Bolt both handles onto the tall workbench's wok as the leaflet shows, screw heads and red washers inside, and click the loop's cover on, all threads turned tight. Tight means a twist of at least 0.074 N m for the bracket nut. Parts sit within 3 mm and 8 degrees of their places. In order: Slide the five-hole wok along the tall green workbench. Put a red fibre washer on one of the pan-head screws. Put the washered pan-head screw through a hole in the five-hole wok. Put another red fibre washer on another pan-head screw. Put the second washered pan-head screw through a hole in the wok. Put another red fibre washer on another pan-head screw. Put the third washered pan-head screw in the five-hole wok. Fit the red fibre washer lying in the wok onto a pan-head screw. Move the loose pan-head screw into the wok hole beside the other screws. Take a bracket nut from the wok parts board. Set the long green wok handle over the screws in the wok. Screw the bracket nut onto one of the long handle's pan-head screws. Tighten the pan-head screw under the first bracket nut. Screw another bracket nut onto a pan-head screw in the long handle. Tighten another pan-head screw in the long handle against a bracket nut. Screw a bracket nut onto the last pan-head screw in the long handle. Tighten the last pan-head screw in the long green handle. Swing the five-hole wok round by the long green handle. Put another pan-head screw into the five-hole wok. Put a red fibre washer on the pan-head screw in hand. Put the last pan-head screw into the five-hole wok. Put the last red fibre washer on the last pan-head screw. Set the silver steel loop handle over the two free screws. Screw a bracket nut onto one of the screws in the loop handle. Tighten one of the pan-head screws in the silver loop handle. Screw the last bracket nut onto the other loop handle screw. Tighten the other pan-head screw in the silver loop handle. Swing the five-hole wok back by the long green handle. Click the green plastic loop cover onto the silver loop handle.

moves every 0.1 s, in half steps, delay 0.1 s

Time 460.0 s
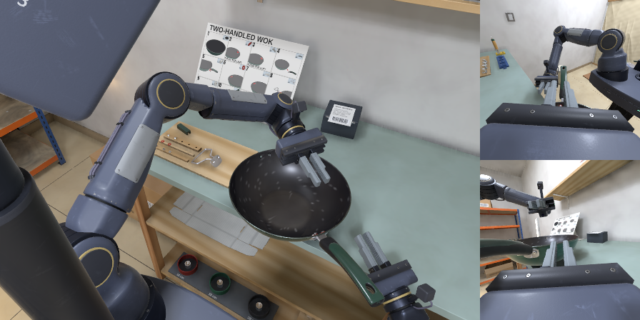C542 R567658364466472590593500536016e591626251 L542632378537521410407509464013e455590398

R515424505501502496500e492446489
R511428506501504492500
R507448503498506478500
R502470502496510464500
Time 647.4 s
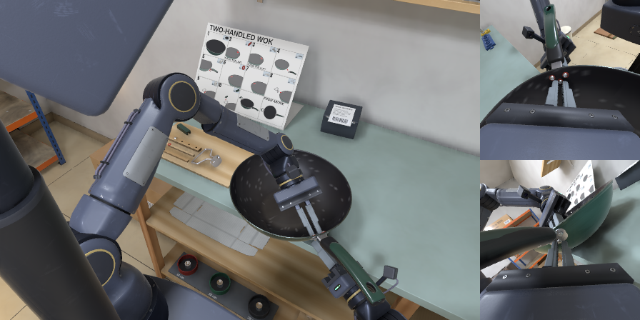C542 R542670367449490585569554548007e596623265 L543669370540553426409535477008e461588395

R492496503 L500504490500500500510
R494496499 L500504490497498507506
L495502495486486537500
R494496499 L490500500472472572500
L490498500466464592500
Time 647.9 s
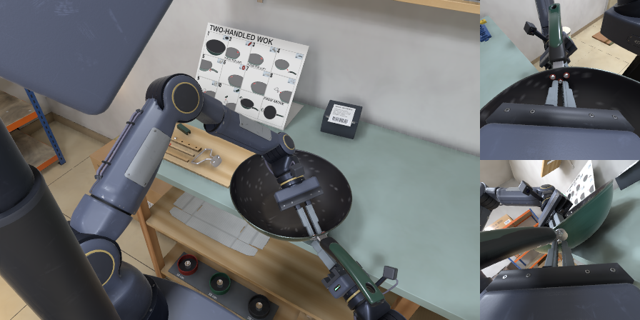C542 R541670367449489585569554548007e596623265 L542669370536555424407519469014e463588394

L492496499465464588495
L494496499477478555500
hold
hold
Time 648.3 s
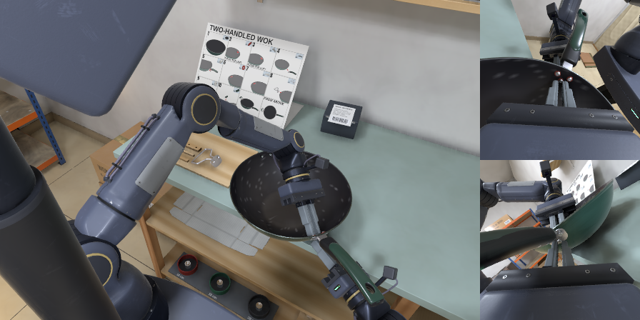C542 R541670367449489585569554548007e596623265 L541669370524553419419465453008e471589389

L498500498500500500500
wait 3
L497500494
R497496505 L498502490
R495494507 L502502487
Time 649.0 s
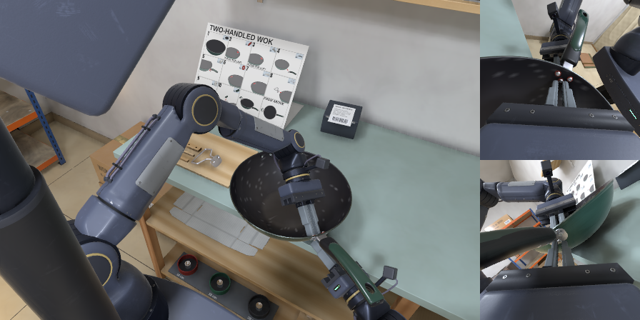C542 R541670367449489585569554548007e596623265 L541669370524553419419465453008e472590389

R494494509
hold
R493494507
hold
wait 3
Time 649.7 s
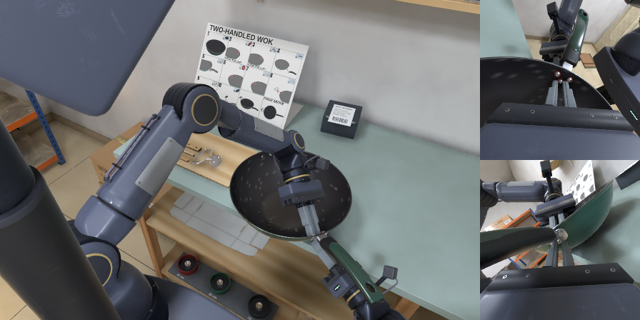C542 R541670367449490585569554548007e596622265 L541669370524554419419465453009e472590389

hold
hold
hold
hold
hold
L500502490500500500495
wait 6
R493494507506506487500 L502502489507508481500
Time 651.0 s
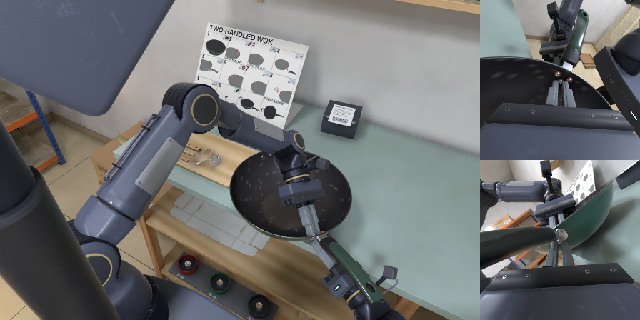C542 R541670367449490585569554548007e596622265 L541669370524554419419465452008e472589389

R496496509511510472500 L502504489516516463500
R496496509516514463500 L504504491520520452500
R493496507514512465500 L504504489518520454500
R493494507510508478500 L502504489513514469500
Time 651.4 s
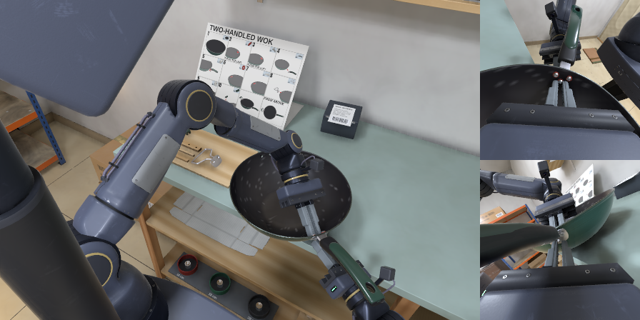C542 R542670367453492588579539546007e596624262 L542669370529555422411486457008e469588390

R493494507503502493500
R491494508496496511500
R491494506490490526500
R491494506488486535500
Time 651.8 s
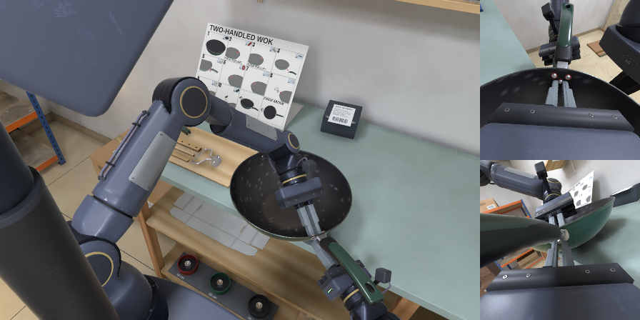C542 R542670367455493589583533545007e595626260 L542669370532555423408500462008e467588391

R491492506488486535500
R491494506492490524500
R493494507497496509500 L500504490501502496500
R493494507506504489500 L502502489507508481500
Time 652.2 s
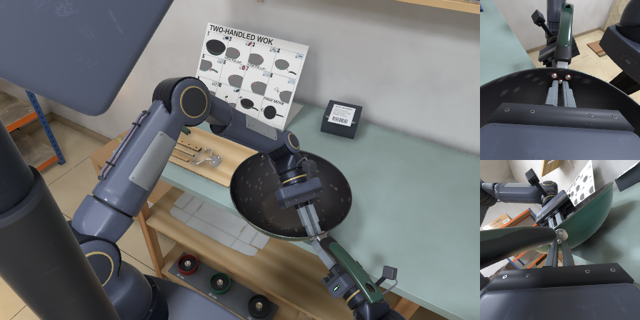C542 R542670367449489586570553548007e596623265 L542669370532555423408500462008e467588391

R494496509511510472500 L502502489514514465500
R495496507514514463500 L502502489518518454500
R493496507514514465500 L504502489518520454500
R493494507508508478500 L502504489513514471500
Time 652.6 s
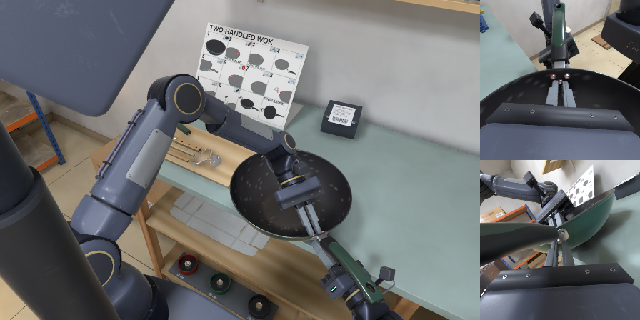C542 R542670367453492588580539546007e596624262 L542669370537554425407522470008e463587393

L502504489506506489500
R491494506496494511500
R491494506491488528500
R491494506488486537500
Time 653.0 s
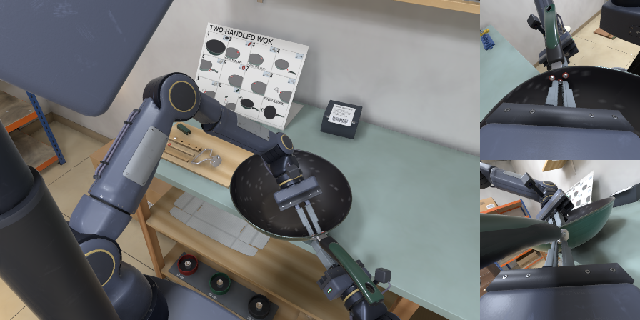C542 R542670367455493589583533545007e595625260 L543669370540554425409535477008e461588394

R491494506488486535500
R491494506492490522500
hold
hold
